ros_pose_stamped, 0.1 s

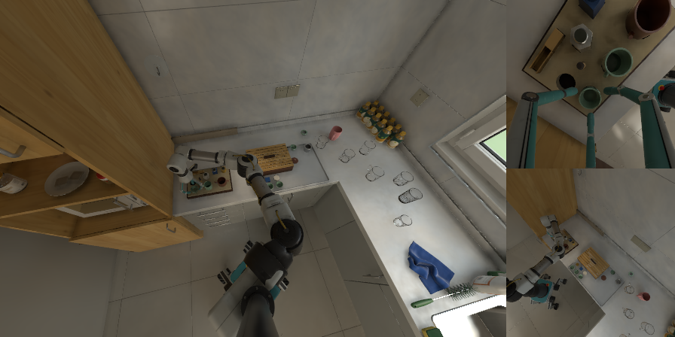R 646 -113 65, -1 0 -100, -91 42 1, 60, tips 0 -37 199, 31 18 199, -32 19 199. Base. Head -46 59. Camera 53 -55 1073, 36 -37 -86, -72 -70 0
pose: {position: {x: 0.6461, y: -0.1133, z: 0.0654}, orientation: {x: 0.539, y: -0.842, z: -0.003, w: 0.001}}
gripper: {position: 0.0604}
thumb: {thumb_x: 0.0000, thumb_y: -0.0366, thumb_z: 0.1991}
index: {index_x: 0.0314, index_y: 0.0181, index_z: 0.1994}
middle: {middle_x: -0.0319, middle_y: 0.0185, middle_z: 0.1992}
base: {forward: 0.0000, left: 0.0000, turn_left: 0.000}
head: {pan: -0.799, tilt: 1.026}

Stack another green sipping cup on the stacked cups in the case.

pose: {position: {x: 0.6221, y: -0.1399, z: 0.1050}, orientation: {x: 0.550, y: -0.835, z: -0.003, w: 0.002}}
gripper: {position: 0.0607}
thumb: {thumb_x: 0.0000, thumb_y: -0.0368, thumb_z: 0.1991}
index: {index_x: 0.0322, index_y: 0.0185, index_z: 0.1994}
middle: {middle_x: -0.0322, middle_y: 0.0188, middle_z: 0.1992}
base: {forward: 0.0001, left: 0.0000, turn_left: 0.000}
